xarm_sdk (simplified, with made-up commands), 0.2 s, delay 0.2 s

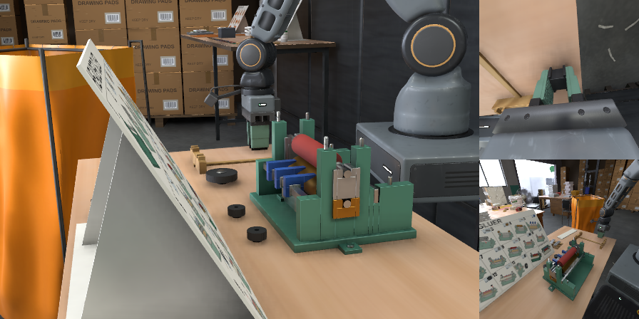R 383 -154 19, 0 1 -100, 12 -99 -1, 24. Base. Camera 490 1069 297, -5 -97 -25, -100 6 -3
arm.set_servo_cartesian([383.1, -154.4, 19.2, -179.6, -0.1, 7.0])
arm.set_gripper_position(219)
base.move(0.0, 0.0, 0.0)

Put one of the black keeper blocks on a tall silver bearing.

arm.set_servo_cartesian([381.7, -138.3, 45.5, -179.6, -0.2, 7.0])
arm.set_gripper_position(119)
